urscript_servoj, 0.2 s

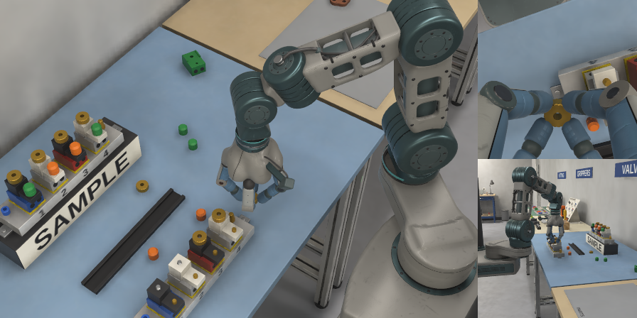R joints 43 -87 3 119 0 59 17, 404 103 118, 0 0 -100, 89 46 0, 21, tips 0 -20 157, 20 0 156, 0 20 156, -20 0 157. Torso joints 576. Base. Camera -19 742 1149, 37 -52 -77, -82 -57 0
servoj([0.7543, -1.5225, 0.0450, 2.0733, -0.0019, 1.0230, 0.2909])
rq_move(222)
set_thumb([0.000, -0.020, 0.157])
set_index([0.020, 0.000, 0.156])
set_middle([0.000, 0.020, 0.156])
set_ring([-0.020, 0.000, 0.157])
set_torso([0.576])
set_base([0.000, 0.000, 0.0000])

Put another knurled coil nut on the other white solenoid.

servoj([0.6963, -1.5057, 0.0737, 2.0244, -0.0011, 1.0447, -0.0916])
rq_move(245)
set_thumb([0.000, -0.011, 0.152])
set_index([0.007, 0.000, 0.150])
set_middle([0.000, 0.007, 0.150])
set_ring([-0.007, 0.000, 0.150])
set_base([0.000, 0.000, -0.0001])
